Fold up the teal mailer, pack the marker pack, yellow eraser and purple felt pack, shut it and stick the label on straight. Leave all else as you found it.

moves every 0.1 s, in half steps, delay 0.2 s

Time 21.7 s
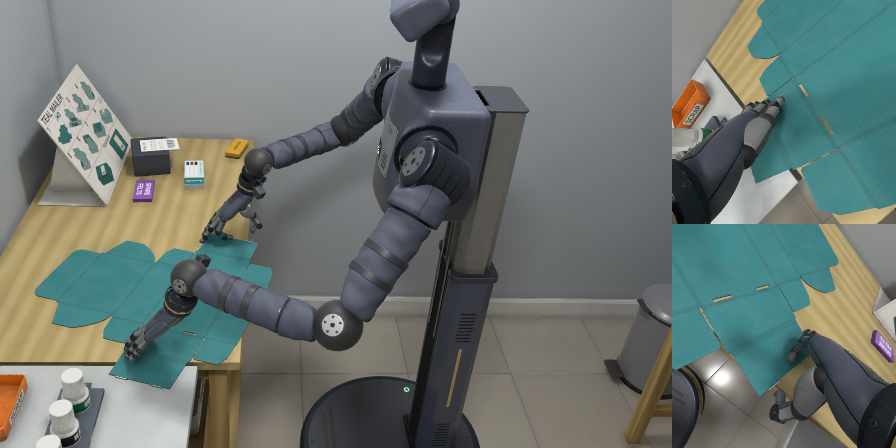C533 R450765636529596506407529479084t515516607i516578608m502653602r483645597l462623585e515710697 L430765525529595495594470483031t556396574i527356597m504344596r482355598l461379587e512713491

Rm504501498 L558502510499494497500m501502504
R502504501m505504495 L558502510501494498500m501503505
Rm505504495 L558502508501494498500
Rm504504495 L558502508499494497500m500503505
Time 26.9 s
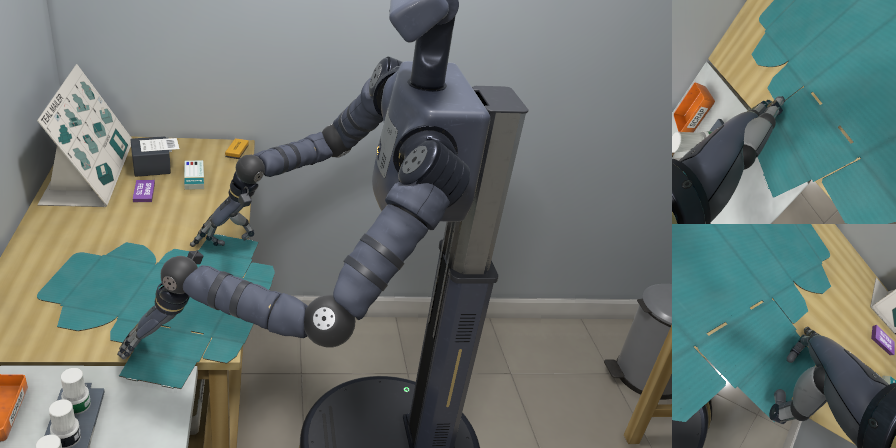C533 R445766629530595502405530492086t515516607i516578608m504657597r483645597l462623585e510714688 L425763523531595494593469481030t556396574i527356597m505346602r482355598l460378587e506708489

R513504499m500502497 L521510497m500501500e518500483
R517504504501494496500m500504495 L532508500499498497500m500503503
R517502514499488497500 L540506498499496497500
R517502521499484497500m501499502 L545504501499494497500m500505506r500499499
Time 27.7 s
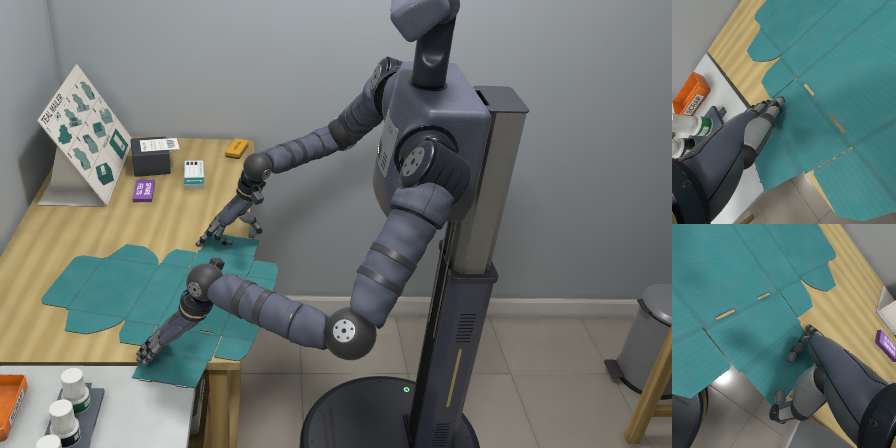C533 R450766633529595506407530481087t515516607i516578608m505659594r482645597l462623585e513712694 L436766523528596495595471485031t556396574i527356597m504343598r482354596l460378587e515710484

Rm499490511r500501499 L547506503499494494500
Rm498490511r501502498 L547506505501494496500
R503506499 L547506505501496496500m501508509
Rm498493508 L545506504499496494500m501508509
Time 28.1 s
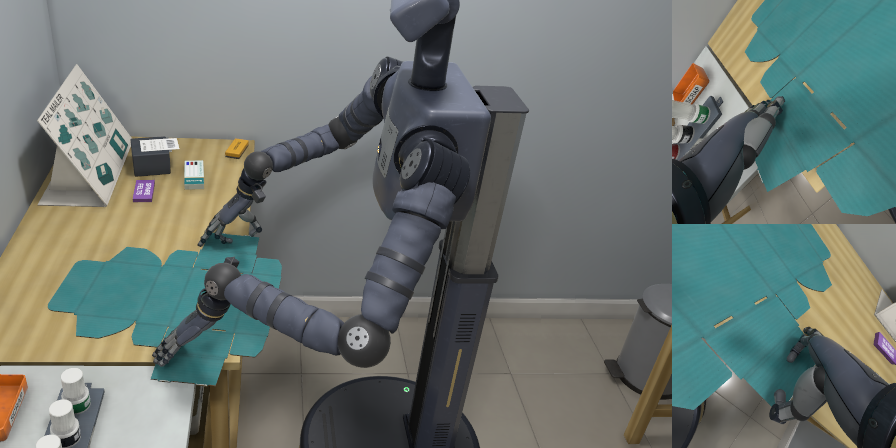C533 R450766633528596506406529480085t515516607i516578608m505656599r482644598l462623585e514711695 L445766524529596496595471489031t556396574i527356597m504344598r482355597l460378587e522711481

Rm498494507 L545506504499494494500m501509510
Rm498495506 L544506506
Rm499496505 L542506506502496494500m500509510
Rm500496505 L528506505m500509510
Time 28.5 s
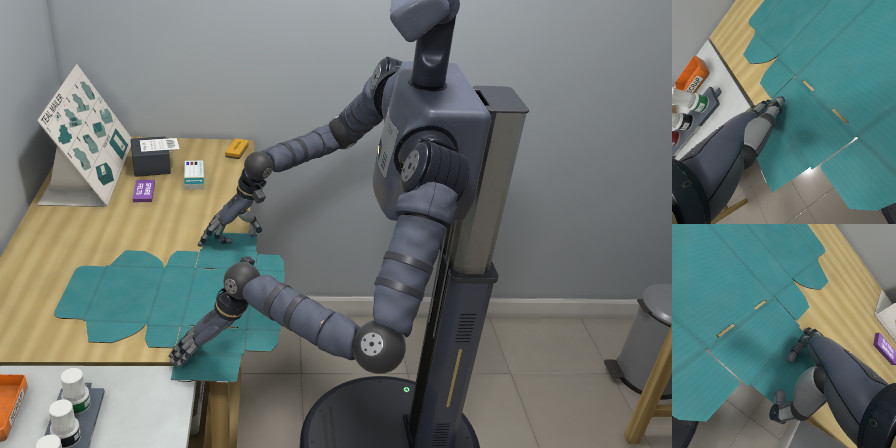C533 R450766633528596506406529480085t515516607i516578608m504655599r482645597l462623585e514711695 L453766525528596497596472492031t556396574i527356597m505345600r482355597l460378586e528712479

Lm500510510
Rm501496506
Lm500510510
Rm501493509r500500501
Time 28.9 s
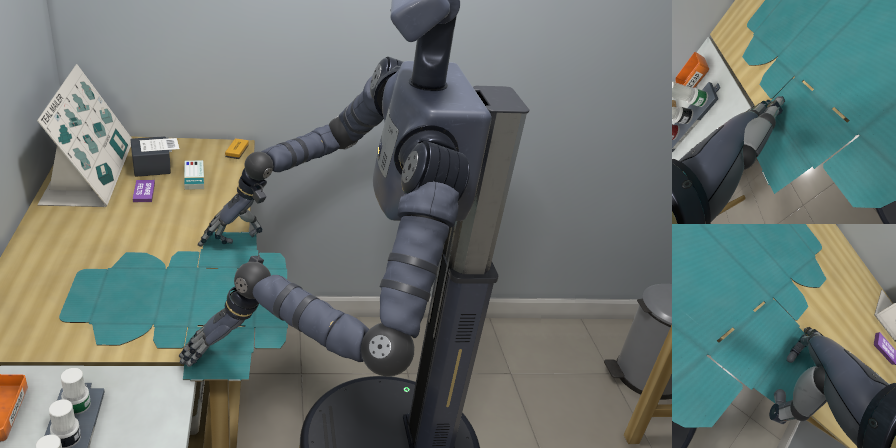C533 R450766633528596506406529480086t515516607i516578608m504656598r482645597l462623585e514711695 L457766526528596498596472493030t556396574i527356597m504346601r482355597l460378586e532712477

Rm501494507
Rm501497503 L506508499
Rm500502498r500501499
R503504499m500504495r500502497 L506504499
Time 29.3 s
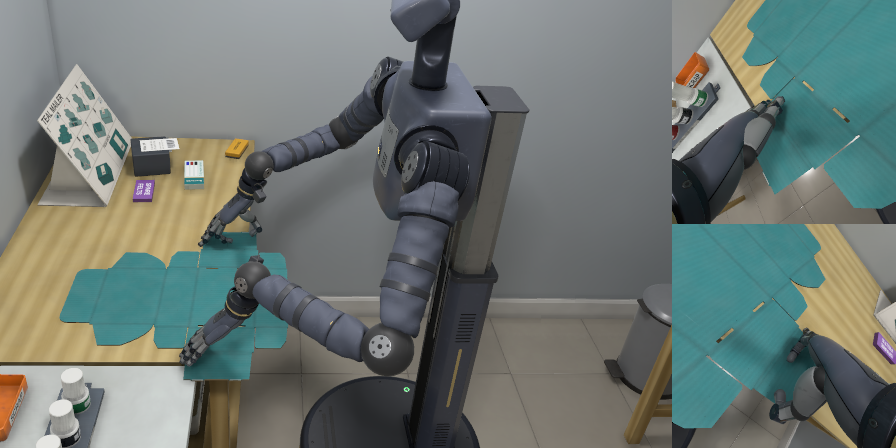C533 R450766633528596506406528480085t515516607i516578608m505655600r482645597l462623585e514711695 L457765526528596498596472493030t556396574i527356597m504347602r482355597l460378586e532712477

R498488499502500494500m499504494 L501488498
R485468497m499504494r500502497e474488499 L498472499499502494500
R457458493500496500500m499502496r500503496 L507462507503508499500m501506506
R435462490497494505500m500500499 L521464519506518506500m500496497
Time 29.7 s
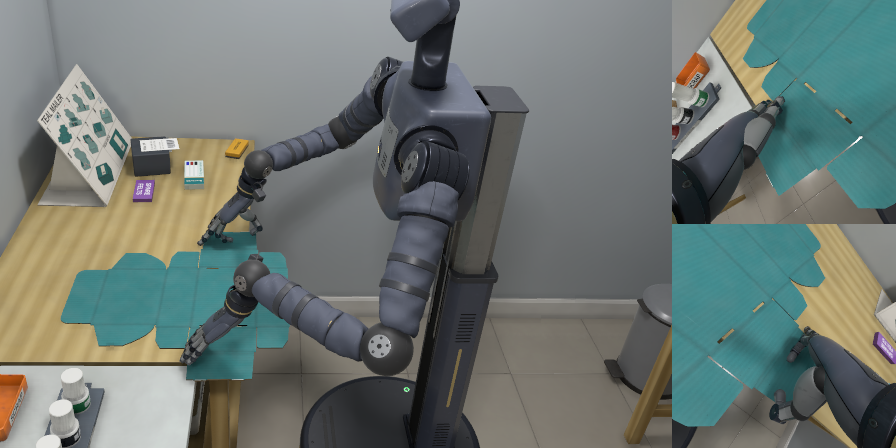C533 R450764633529595506407530480086t515516607i516578608m504658597r482645598l462623585e514711695 L457764525529596498595471493027t556396574i527356597m504352608r482355597l460378586e532712477

R414480488496490509500m500498503 L541484528507526512500m500492493
R401498489497488512500m500500501 L553504536509530516500m500493492
R395508487495486514500 L556512538512532515500
R394510486495486514500m501500500 L552514537512532515500m500500499
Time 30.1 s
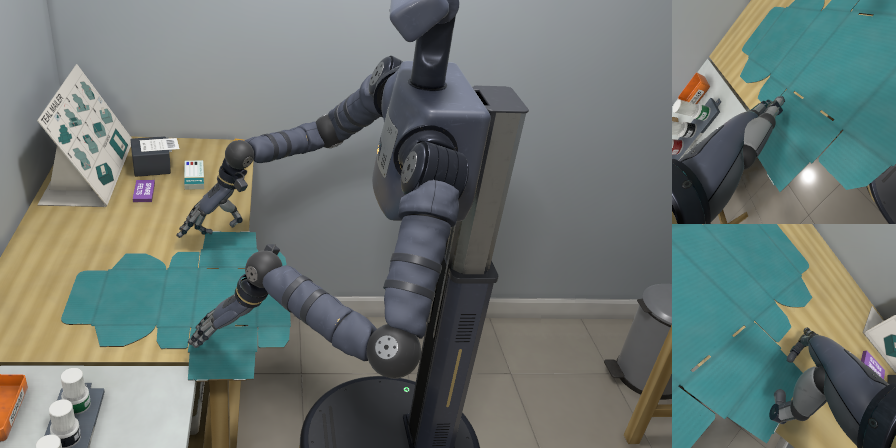C533 R434758631525597506407525474086t515516607i516578608m504656599r482647596l462623585e505709691 L463759530523597498595477478029t556396574i527356597m505349605r482355597l460378586e535709474

R394510486495486514500 L549514538510532517500m500501500
R394510486494486515500m500500499 L548516540509532516500m500501500
R392510488494486515500m500500499 L547516541509532516500m500496495
R394510486494488515500 L544514542510532517500
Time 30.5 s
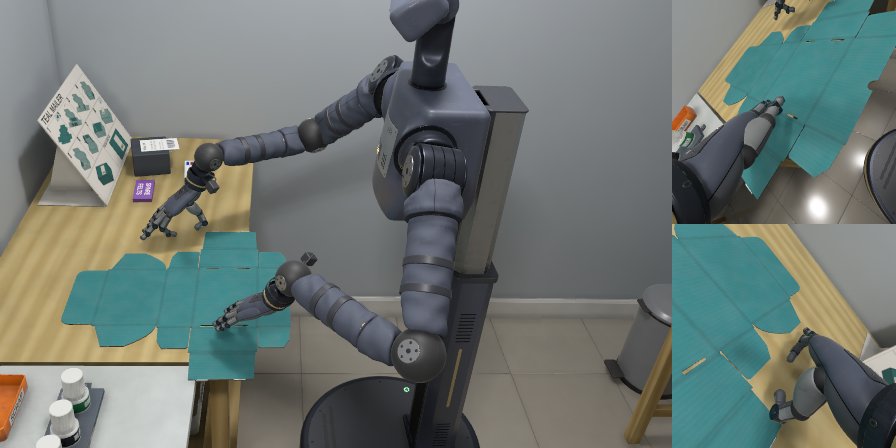C533 R411760628515599505408516464086t515516607i516578608m505656599r482647595l462623585e493708681 L473761539510599501589491454027t556396574i527356597m505352608r482355597l460377586e545707469

R398510487495488514500m500503496 L541514542512532515500
R407510488495488514500 L540516544512532515500
R431518492498492511500 L536516546510532517500
R459530496498496506500m500502498 L536516546509532516500
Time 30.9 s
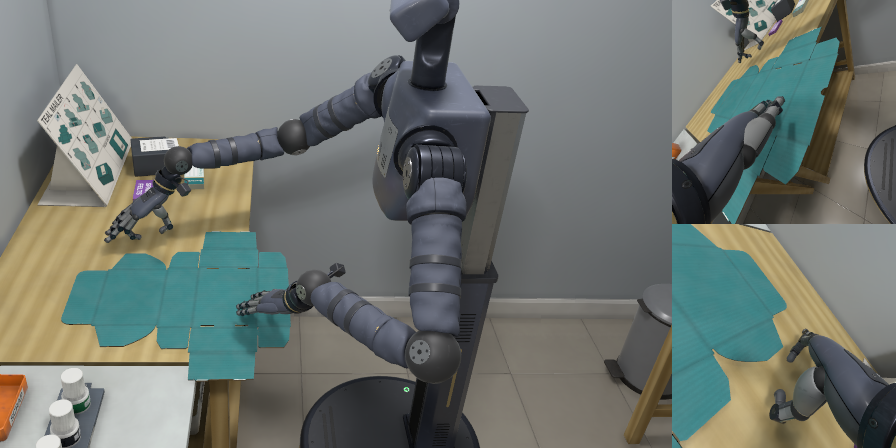C533 R389762625506600502411506454085t515516607i516578608m505655601r482647595l462623585e481704668 L482765548499600507575505434028t556396574i527356597m505350607r482355597l460377586e551705468

R481538499499498504500 L532518546510530514500
R494536501m499500500 L525522541508526513500
R500522500m500498502 L516536526506516509500
R500508500m500498503 L507546512
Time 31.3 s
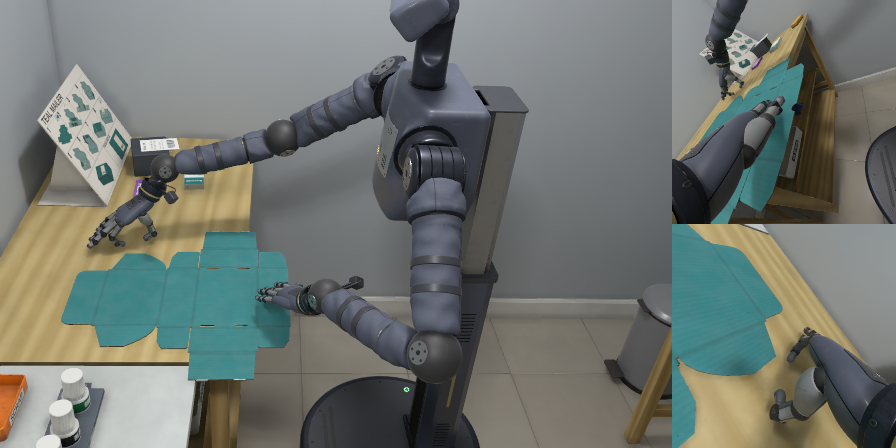C533 R380768624502600501413502451086t515516607i516578608m505657598r482647595l462623585e474699656 L489768558491598515557518420028t556396574i527356597m505350606r482355597l460377586e551705468

R500502500 L503542502500502500500
Rm500498502 L500532500
Rm500500499 L500528500
Rm500500499 L500526500m499497496
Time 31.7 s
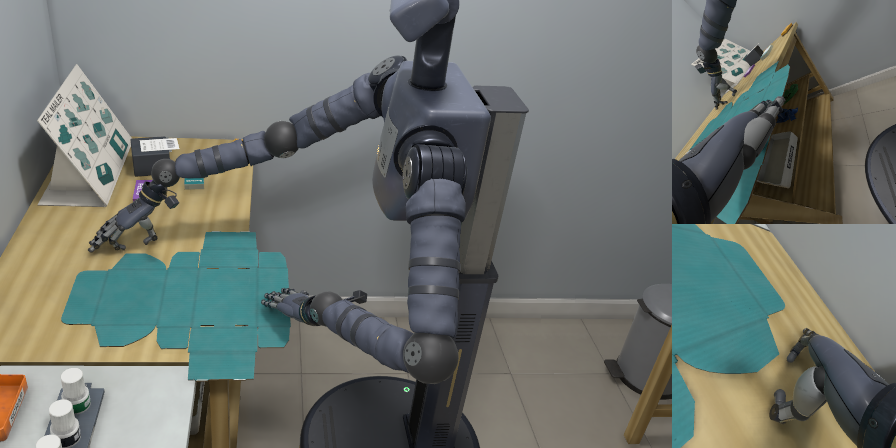C533 R380770624502600501413502451085t515516607i516578608m504655601r482647595l462623585e474699654 L490777561488598517552521417028t556396574i527356597m505350606r482355597l460377586e550708470

Rm500500499 L500516500m499497495
R502500497m500499501 Lm500497495
R510500485 Lm500497495
R520500475 Lm500498495
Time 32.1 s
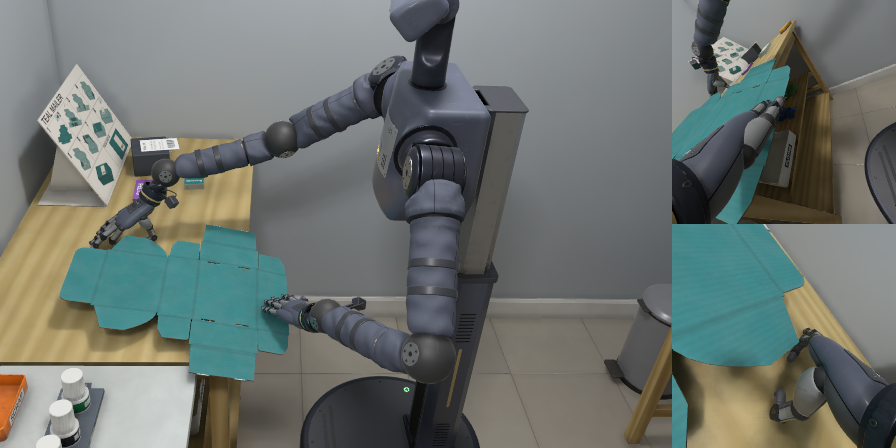C533 R380770624502600501413502451084t515516607i516578608m504654601r482647595l462623585e474699654 L490781561488598517552521417029t556396574i527356597m504348604r482355597l460377586e550709471

R524500468 Lm500498495l500499498
R521500469 Lm500499496r500500499
R513500480 Lm500500498
Lm500500501r500501501
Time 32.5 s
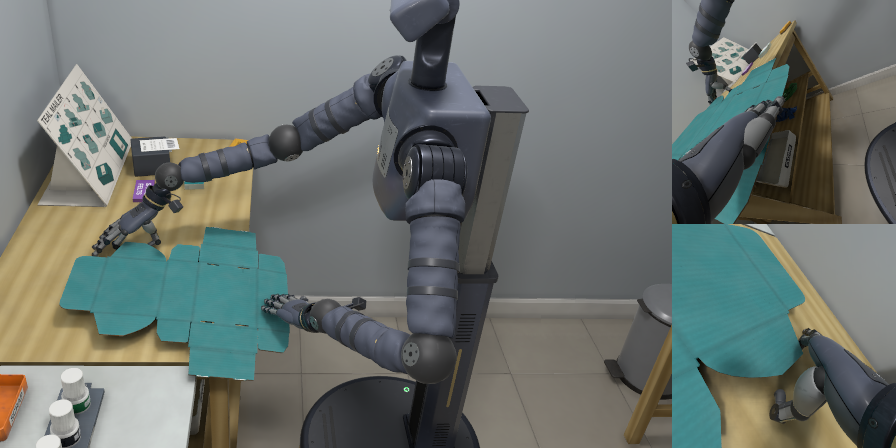C533 R384770618501600501413502451084t515516607i516578608m504653602r482647595l462623585e476703656 L490781561488598518552521417030t556396574i527356597m504346600r482354596l460378586e550709471

R501502498 Lr500501502
hold
Lm500499500r500502503
Lm500500501r499502502
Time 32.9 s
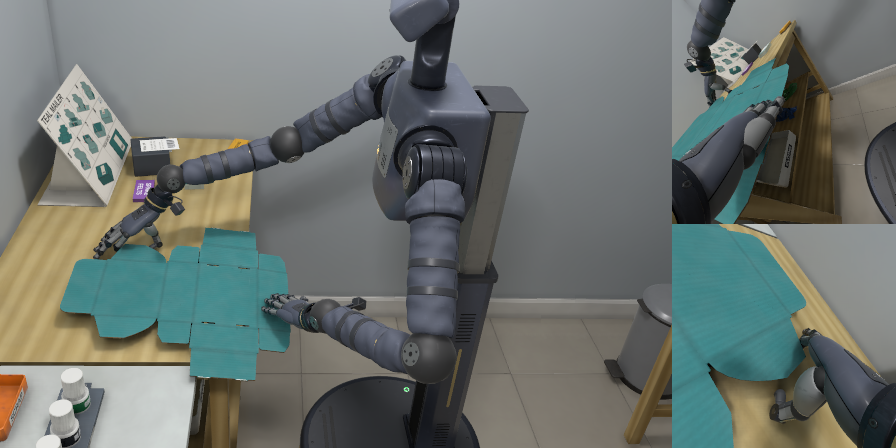C533 R385770616502600501413502452084t515516607i516578608m504653602r482647595l462623585e477704656 L490781561488598518552521417030t556396574i527356597m504345599r483354596l461378587e550709471

Lm500502503r499501501
hold
R501498498 Lr499502502
R502494497500498500500
R502492494500496500500 Lr499503503
